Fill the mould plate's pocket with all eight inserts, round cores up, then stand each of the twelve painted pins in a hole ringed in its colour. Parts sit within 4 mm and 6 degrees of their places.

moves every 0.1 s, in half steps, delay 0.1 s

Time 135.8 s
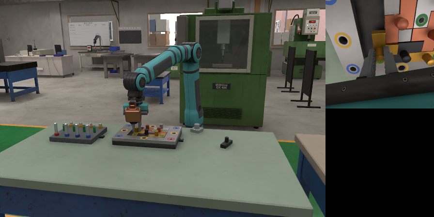C515 R469610556500600500600500496016

hold
hold
R502500500500500500527
hold
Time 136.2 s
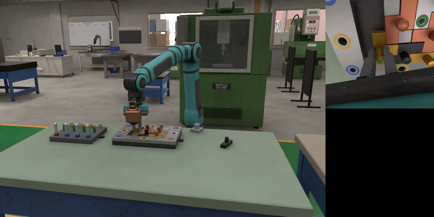C515 R469610556500600500600500496016

hold
R500496502
R500494502
R500482502
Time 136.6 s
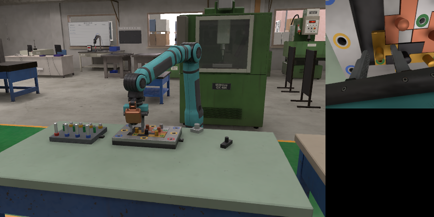C515 R469610556500600500600500496043

R504468502
R518452509
R541446517
R571458529
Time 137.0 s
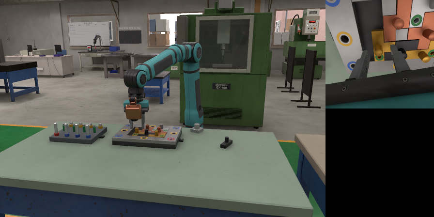C515 R470605557500600500600500496043

R598474541
R614490546
R618494548
R618498548
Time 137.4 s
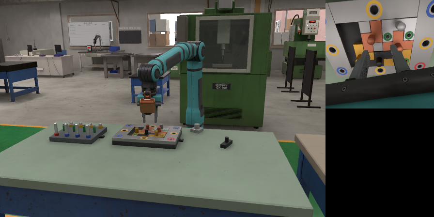C515 R487601563500600500600500496043

R618500548
R618502548
R618504548
R618504548
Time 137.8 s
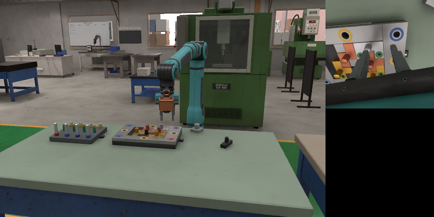C515 R507601571500600500600500496043

R618506548
R616510548
R612514546
R600516540
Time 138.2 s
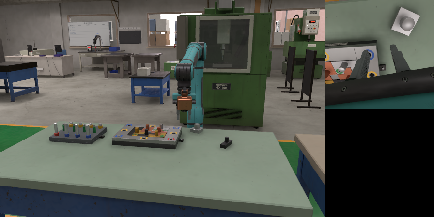C515 R528603579500600500600500496043

R583518535
R559520524
R537518517
R518512507
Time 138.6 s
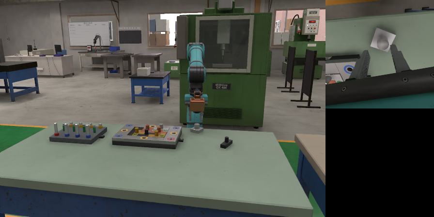C515 R541606585500600500600500496043

R508506504
hold
hold
hold
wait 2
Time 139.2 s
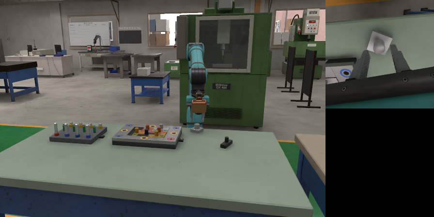C515 R543608585500600500600500496043

hold
R498498502
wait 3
R500510502
R500522502
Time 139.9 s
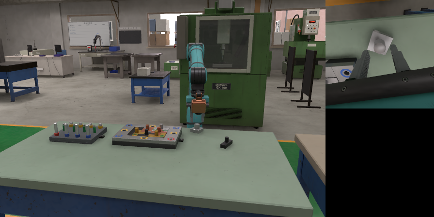C515 R542608585500600500600500496043

R500534502
R500536502
R500528502
R500520502
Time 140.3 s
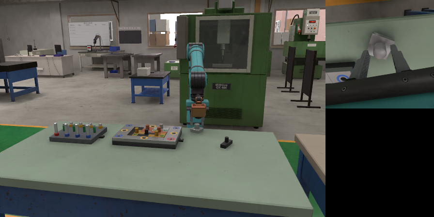C515 R542614585500600500600500496043

hold
hold
hold
hold
R500498502500500500477
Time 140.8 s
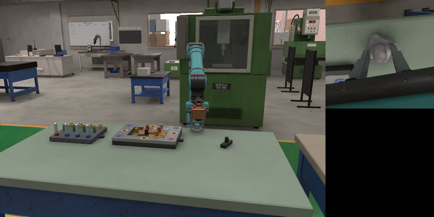C515 R542616585500600500600500496043

hold
hold
hold
R500490502
R498474502
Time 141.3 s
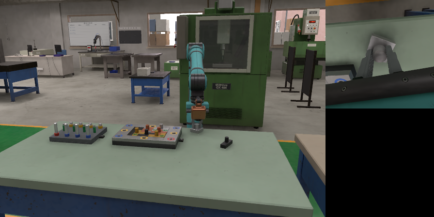C515 R542616585500600500600500496026

R482452499500498500500
R458432494500494500500
R428426488500488500500
R402430482500484502500
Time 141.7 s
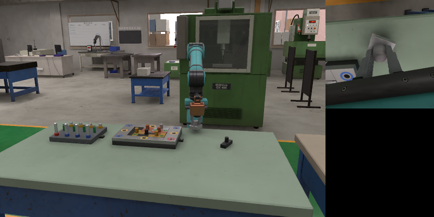C515 R540610585500600500600500498026

R384442480500480502500
R376454479500480502500
R373464479500478500500
R369472479500478500500
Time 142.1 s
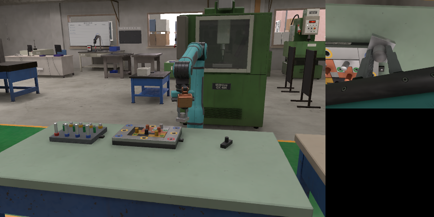C515 R521599581500600500600500508026

R368478479500478502500
R366482478500478502500
R368488478500478502500
R370492478500478502500
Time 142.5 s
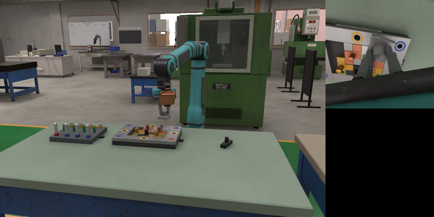C515 R498596577501600500598499521026

R377500479501480502500
R390504483501482502500
R414510487500484500500
R442514490500488500500
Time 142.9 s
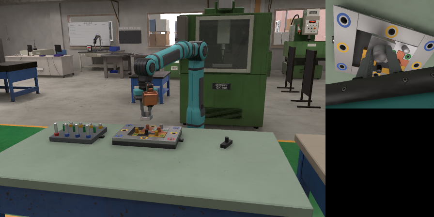C515 R476596573500600500594500533026

R468512494
R487506499
R497500501
hold
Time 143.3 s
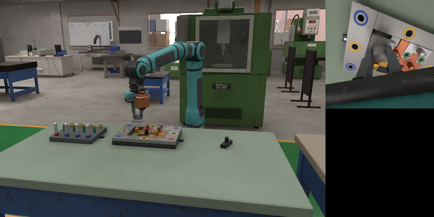C515 R468598572500600500592500538026

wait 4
R504496502
hold
hold
R502494501
